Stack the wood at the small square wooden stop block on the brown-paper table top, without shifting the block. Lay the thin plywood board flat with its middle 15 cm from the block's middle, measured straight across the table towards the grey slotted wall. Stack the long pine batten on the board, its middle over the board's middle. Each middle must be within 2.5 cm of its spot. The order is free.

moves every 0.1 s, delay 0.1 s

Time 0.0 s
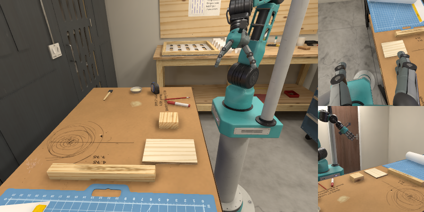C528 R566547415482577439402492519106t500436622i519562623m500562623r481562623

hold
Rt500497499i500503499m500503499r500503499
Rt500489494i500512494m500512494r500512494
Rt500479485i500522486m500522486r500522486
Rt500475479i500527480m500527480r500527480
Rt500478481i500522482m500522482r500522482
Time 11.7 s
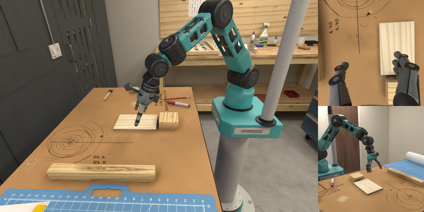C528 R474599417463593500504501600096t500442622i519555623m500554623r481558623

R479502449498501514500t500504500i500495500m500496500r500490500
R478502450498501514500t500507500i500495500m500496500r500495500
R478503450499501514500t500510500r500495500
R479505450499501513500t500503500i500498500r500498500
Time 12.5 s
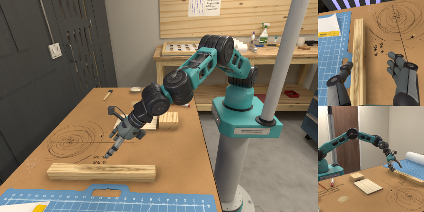C528 R455603372431573498506508599076t500452623i519543623m500542623r481543623

R488512474t500503500i500501500m500501500r500501500
R492510481
R496506490
hold
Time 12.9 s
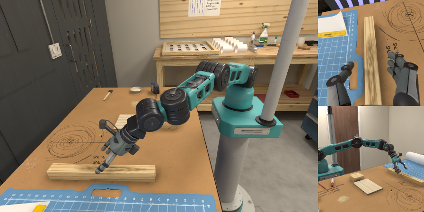C528 R451608362431572498506508599074t500455622i519543623m500543623r481544623

hold
hold
R500507500t500501500i500499500m500499500r500498500
R500515500t500505500i500495500m500496500r500495500
R499520500
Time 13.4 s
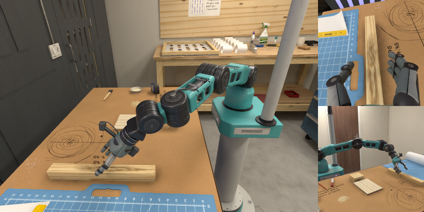C528 R451608361430572498506509599074t500455622i519544623m500543623r481544623

R500520500i500495500m500496500r500495500
R500517500i500495500m500495500r500495500
R500512500i500495500r500495500
R500507500t500502500m500496500
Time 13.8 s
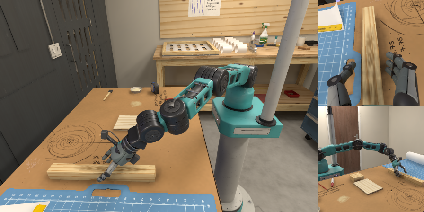C528 R451616361430572498506509599066t500459622i519539623m500540623r481539623

R500502500t500503500i500498500r500498500
Rt500504500
Rt500505499i500498500m500497500r500497500
Rt500508500i500494500m500494500r500494500
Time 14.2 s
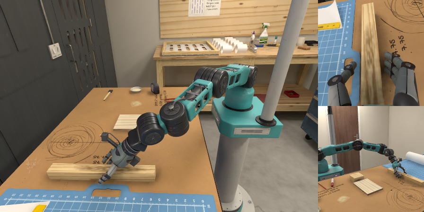C528 R451619361430572498506508599060t500461622i519535623m500536623r481536623

Rt500510500i500491500m500491500r500490500
Rt500512500i500489500m500489500r500488500
Rt500512500i500488500m500488500r500488500
Ri500493500m500493500r500492500
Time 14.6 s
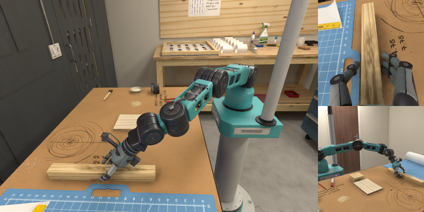C528 R451619361430572498506508599044t500469622i519528623m500528623r481529623

Rt500507498i500497499m500496499r500497499
Rt500519493i500493497m500492497r500492497
Rt500522491i500491497m500490497r500490497
hold
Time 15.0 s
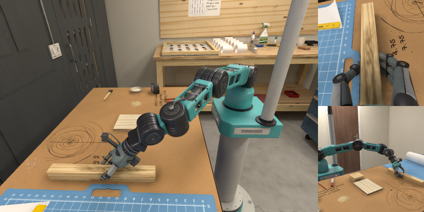C528 R451619361430572498506508599034t500475622i519522623m500523623r481525623

Rt500522492i500487497m500486497r500487497
Rm500486496r500486497
hold
R500498501
R500492503
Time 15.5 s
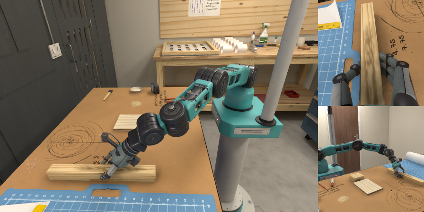C528 R451619361430572498506509599032t500476621i519522623m500523623r481524623

R501484506500499500500
R503475513500496500500t500525490i500486496m500485496r500485496
R505470522500493500500t500528488i500484495m500483495r500483495
R508472534500488500500t500530486i500482494m500481494r500483495
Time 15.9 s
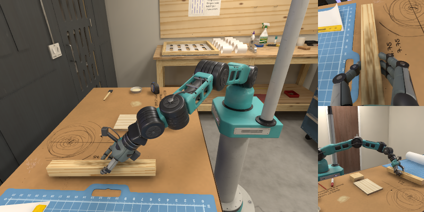C528 R451613364431572497504508600032t500476621i519523623m500523623r481523623

R511479542500484500500
R512486548499482500500i500486495
R514494548500481499500t500527487i500495498m500478493r500482495
R513498550500482499500
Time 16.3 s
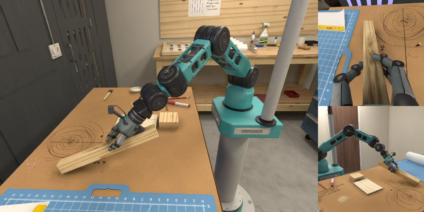C528 R454604378432571484486508599032t500478621i519509619m500525624r481524623

R513499549500482499500
R512499550500482500500
R512499549500481500500
R512499549500481499500
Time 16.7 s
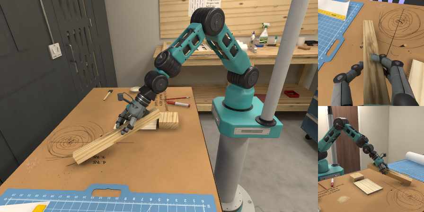C528 R460603401440571465457508590032t500479620i519507618m500526624r481524623

R512499549500482499500
R511501549500482500500t500525489i500500501m500476492r500481494
R511504548500482500500
R510508546500482499500
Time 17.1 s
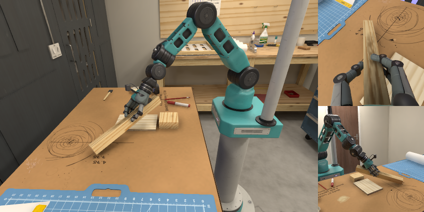C528 R465603422451572450435508576032t500479620i519507618m500526624r481524623

R509512542499484499500
R507516534499489500500
R506517525500494500500
R505515516500497500500
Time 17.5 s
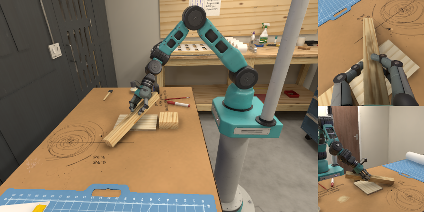C528 R469608439463571440420509560032t500479620i519507619m500526624r481524623

R503511511
R502507505
R500503502501500499500
hold
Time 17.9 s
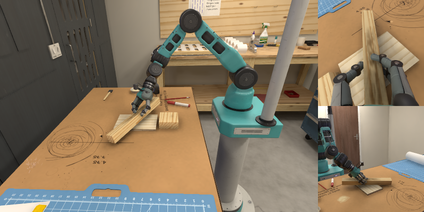C528 R470613444465571439419509557032t500479620i519506618m500526624r481524623

hold
R500501500501500501500m500476491r500480493
R501501500503500506500
R501501500506500512500
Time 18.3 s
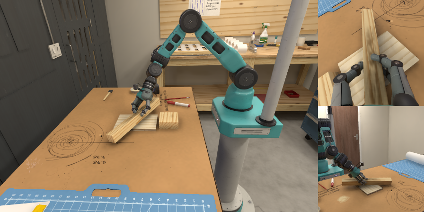C528 R470613444465571439418508557032t500479620i519506618m500525624r481524623

R501502500507500515500
R501503501506500514500
R501503500504500509500
R500504500
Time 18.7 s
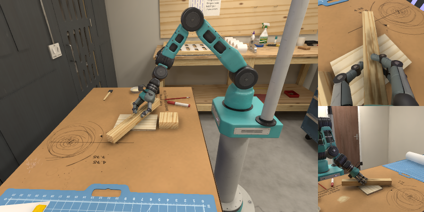C528 R470614445451567444419488557032t500479620i519507619m500526623r481524623

R500504499
R500504500
R501505500
R501505500
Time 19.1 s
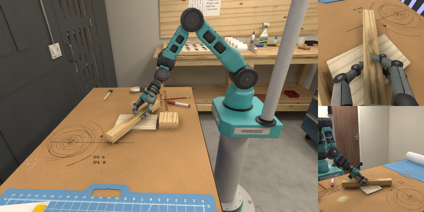C528 R470615445449566445419484557032t500479620i519507618m500526623r481524623

R500499500
hold
hold
hold
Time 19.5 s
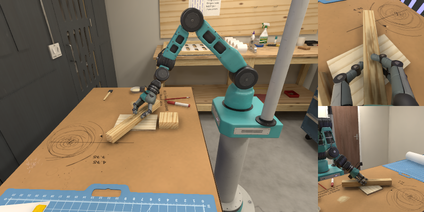C528 R470615445449566445419485557032t500479620i519507618m500526623r481524623

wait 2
R500501500t500514496m500486497r500488497
Rt500501500m500499500r500499500
Rt500499500i500501500m500501500r500501500
hold
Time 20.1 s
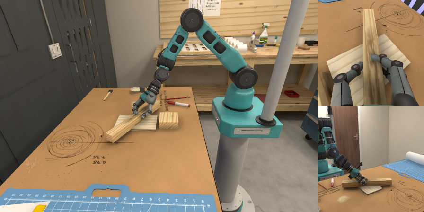C528 R470615445449566445419485557033t500478621i519507618m500526623r481525623

R500500500500500500500t500500499i500502500m500501500r500501500
Rt500499500
Rt500496500i500505501m500504500r500504500
Rt500492501i500514503m500506500r500506500
Rt500491501i500519504m500505500
Rt500494501i500518504m500502500r500502500
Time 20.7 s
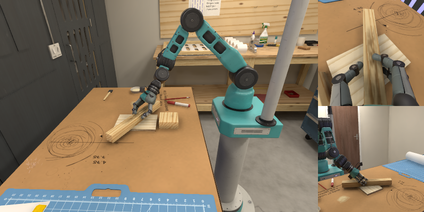C528 R470615445449566445419485557041t500474621i519512619m500531624r481529624

Ri500516502m500499499
Rm500498499
Rt500497500m500501500r500502500
R500498500t500494500i500506500m500505500r500505499
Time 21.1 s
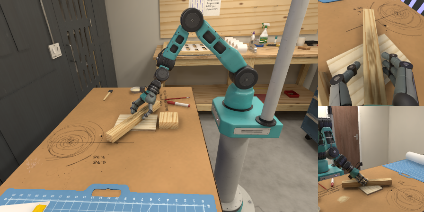C528 R470615445449566445419485557048t500469622i519531623m500532623r481531624

R501494500t500490500i500507500m500509500r500509499
R502488501t500488500i500510500m500511500r500511500
R503481503t500487500i500511500m500511500r500512500
R504473506m500508500
